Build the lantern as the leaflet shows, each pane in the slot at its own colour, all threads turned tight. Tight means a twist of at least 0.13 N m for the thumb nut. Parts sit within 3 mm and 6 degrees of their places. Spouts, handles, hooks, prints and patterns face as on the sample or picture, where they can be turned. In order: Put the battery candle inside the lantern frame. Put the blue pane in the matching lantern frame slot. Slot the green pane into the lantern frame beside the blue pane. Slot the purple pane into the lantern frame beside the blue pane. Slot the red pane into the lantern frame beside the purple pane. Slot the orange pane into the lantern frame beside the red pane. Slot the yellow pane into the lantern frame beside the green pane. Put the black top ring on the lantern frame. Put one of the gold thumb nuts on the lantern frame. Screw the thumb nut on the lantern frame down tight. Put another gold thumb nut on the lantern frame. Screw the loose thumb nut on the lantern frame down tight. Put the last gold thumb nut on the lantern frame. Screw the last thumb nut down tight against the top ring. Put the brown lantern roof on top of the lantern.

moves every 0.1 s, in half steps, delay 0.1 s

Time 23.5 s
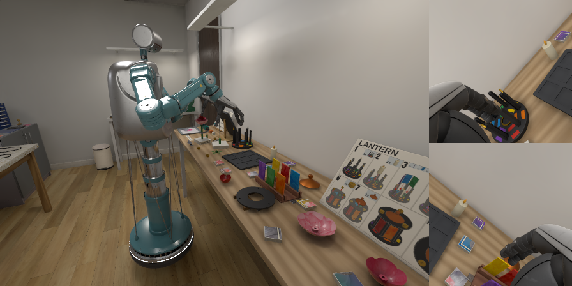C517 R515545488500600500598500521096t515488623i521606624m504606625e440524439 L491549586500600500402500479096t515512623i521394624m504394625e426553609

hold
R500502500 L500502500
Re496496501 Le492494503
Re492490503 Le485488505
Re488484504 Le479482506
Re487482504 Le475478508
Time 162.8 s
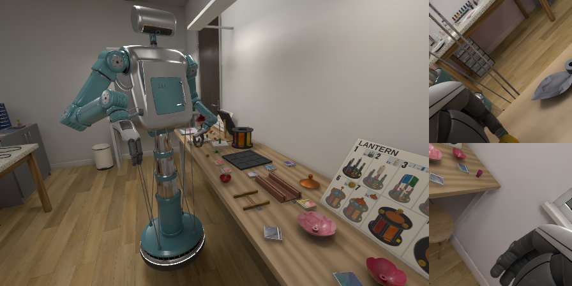C517 R429558414500600500558500418030t515525624i521569625m504570626e351529463 L466609603500600500595500531009t515470624i515436626m507456565e452522650

L502374502500496500500e488444538
L507372503500492500500e490444536
L519378505500480502500e484450529
L534390509500464502500e463472510
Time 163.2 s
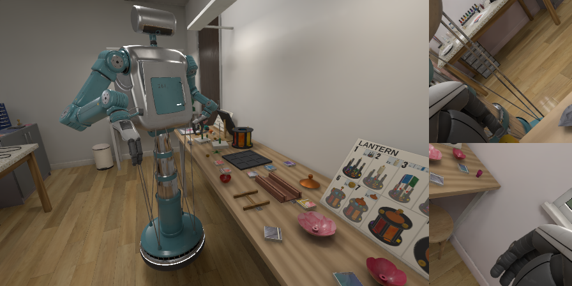C517 R429558414500600500558500418030t515525624i521569625m504570626e351529463 L467587603500600500594500533010t515470624i515436626m507455564e449510658

L545416513500450500500e448494492
L551442516500444500500e455506487
L554464518500442500500e467512485
L557480517500440500500e469532471
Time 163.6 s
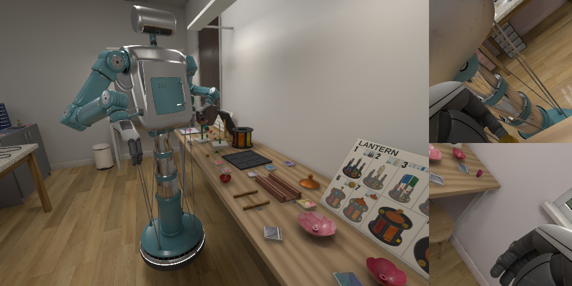C517 R429558414500600500558500418030t515525624i521569625m504570626e351529463 L475565606500600500579500561010t515470624i515436626m507455564e441507658

L557490515500440500500e472540466
L553496516500440500500
L553500516500440500500
L555500515500442500500
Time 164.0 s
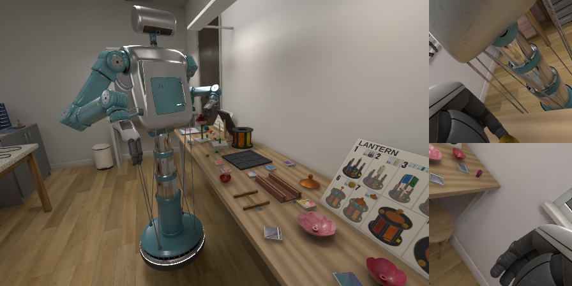C517 R429558414500600500558500418030t515525624i521569625m504570626e351529463 L487562609500600500546500589010t515470624i515436626m507455564e436513653

L555500515500442500500
L554500518502442498500
L553500516502440498500
L553500516500442500500
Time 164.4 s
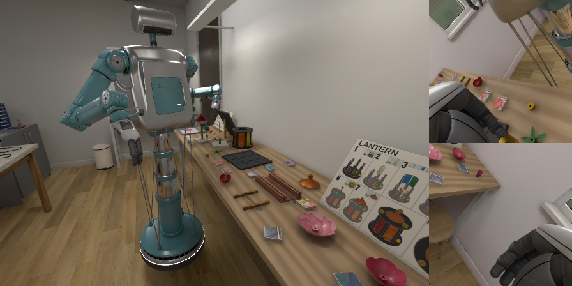C517 R429558414500600500558500418030t515525624i521569625m504570626e351529463 L499562613500600500505500600010t515470624i515436626m507455564e435517649

L553500516500442500500
L553500516502442500500
L555500515502442498500e502528473
L553500516500442498500e505522479
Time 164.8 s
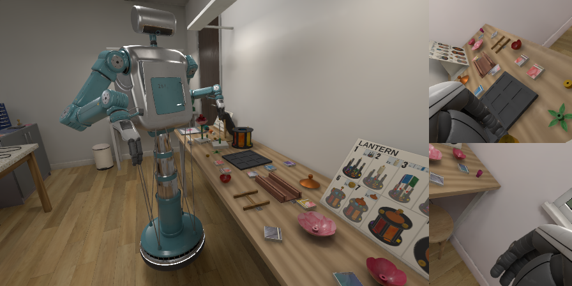C517 R429558414500600500558500418030t515525624i521569625m504570626e351529463 L510562616499600500463500593010t515470624i515436626m507455564e434521646

L553500516500442500500e508518485
L553500516500440500500
L555500515500440500500
L553504514502442498500e517522483
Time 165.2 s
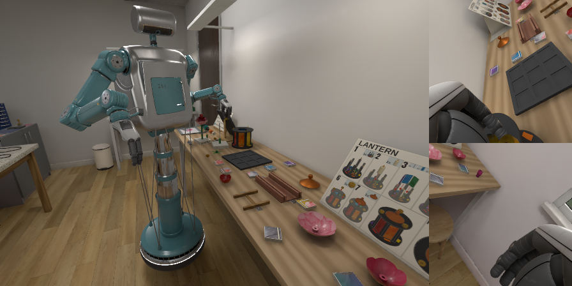C517 R429558414500600500558500418030t515525624i521569625m504570626e351529463 L521563619499600500427500569010t515470624i515436626m507455564e436526641

L549522512502448500500e514516488
L540540512500456500500e512514486
L526550508500470500500e504512485
L511550502e497504494
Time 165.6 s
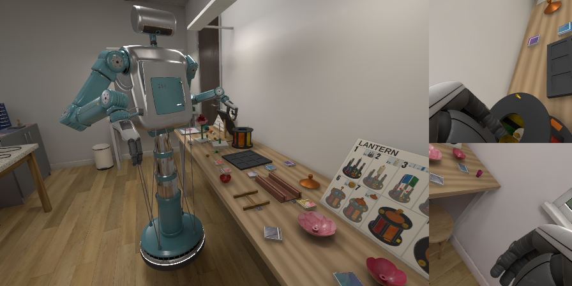C517 R429558414500600500558500418030t515525624i521569625m504570626e351529463 L531566622499600500408499540010t515470624i515436626m507455564e440530638

L502532500e494498501
Le496498503
hold
hold
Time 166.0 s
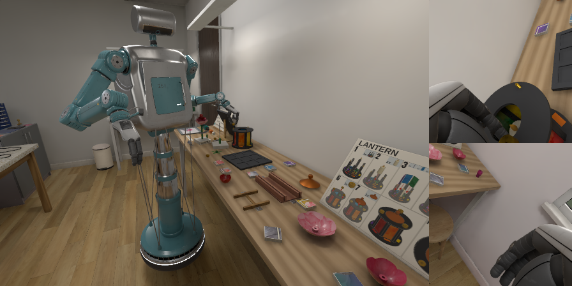C517 R429558414500600500558500418030t515525624i521569625m504570626e351529463 L533574623500600500405500532010t515470624i515436626m507455564e440531638

hold
L500502500
L500508502500498498500
L500510502
L500512502
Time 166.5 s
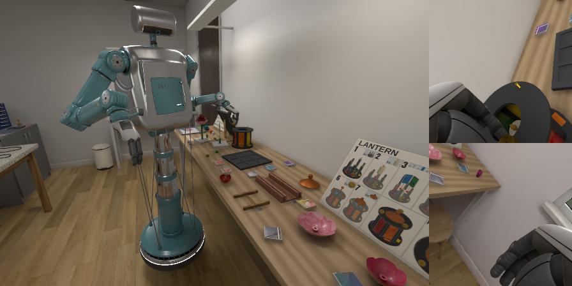C517 R429558414500600500558500418030t515525624i521569625m504570626e351529463 L533574623500600500405500531010t515470624i515436626m507455564e440531637

L500512502
L500512500e501494508
L500510500e500492512
L500510502e502492512
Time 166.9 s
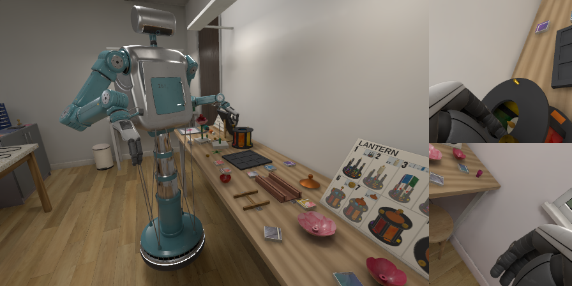C517 R429558414500600500558500418030t515525624i521569625m504570626e351529463 L533577623500600500405500531010t515470624i515436626m507455564e439531637

L500510502e502492510
L500510500e501494508
L500510498
L500510500t500490498i502512497m500499499
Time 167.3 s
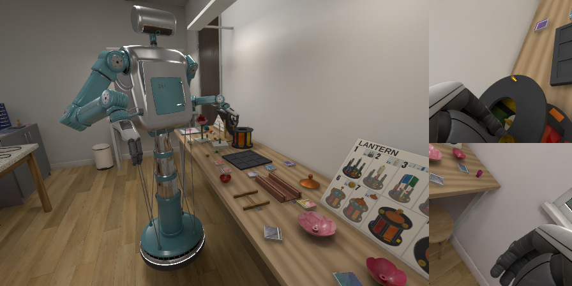C517 R429558414500600500558500418030t515525624i521569625m504570626e351529463 L533579623500600500405500531010t516470624i515436626m507455564e439529639

L500508500t500493499i502508498
L500506500
Lt500493498i501507498m500501501
Lt500492498i501508498
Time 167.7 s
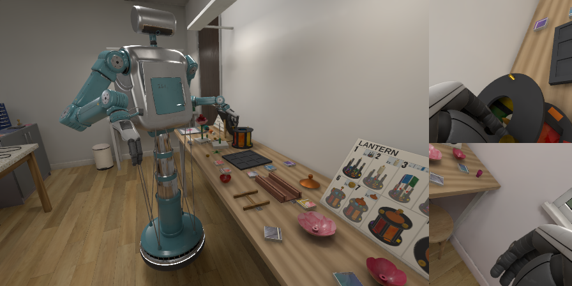C517 R429558414500600500558500418030t515525624i521569625m504570626e351529463 L533581623501600500405501531011t515471625i516436626m507455563e439530639

L500500500t500490497i501510497
Lm500500499
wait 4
Lt500495499i500505499
Lt500500501i500501500
Lt500501500i500499500
Lt500501500i500498500
Lt500502499
Lt500503500i500497500
hold
Lt500501500m500501504
Lm500502507
